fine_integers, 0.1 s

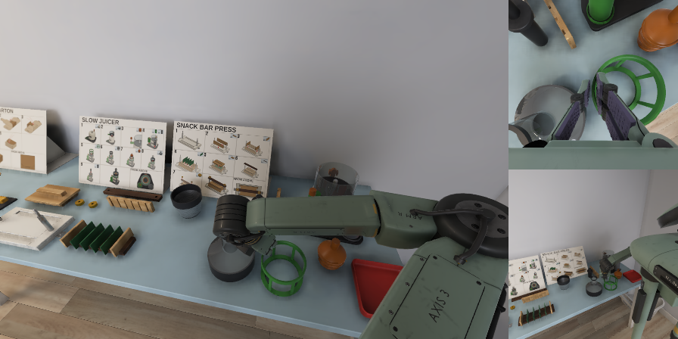R 576 167 86, 47 -12 -87, -25 -97 0, 11. Base. Camera 235 39 604, 73 36 -58, 45 -90 0
57561,16713,8640,29577,-3687,7642,1062,0,0,0

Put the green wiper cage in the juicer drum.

57532,16716,8506,29610,-3676,7635,0,-4,2,3
